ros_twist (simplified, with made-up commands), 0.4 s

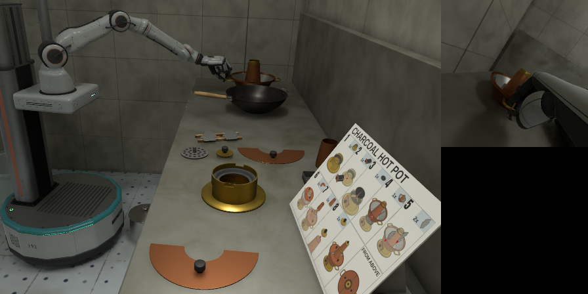R 816 557 74, 46 22 -86, 82 26 50, 3, tips 22 56 176, 34 80 179, 8 79 178, -14 59 80, -31 59 73. Base. Camera 1096 -1600 593, -12 90 -41, 99 15 4

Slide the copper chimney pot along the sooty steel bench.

twist: {linear: {x: -0.042, y: -0.075, z: 0.000}, angular: {x: 0.00, y: 0.00, z: 0.27}}
gripper: {position: 0.000}
thumb: {thumb_x: 0.000, thumb_y: 0.000, thumb_z: 0.000}
index: {index_x: 0.000, index_y: 0.000, index_z: 0.000}
middle: {middle_x: 0.000, middle_y: 0.000, middle_z: 0.000}
ring: {ring_x: 0.000, ring_y: 0.000, ring_z: 0.000}
little: {little_x: 0.000, little_y: 0.000, little_z: 0.000}
cmd_vel: {linear: {x: 0.000, y: 0.000}, angular: {z: 0.000}}
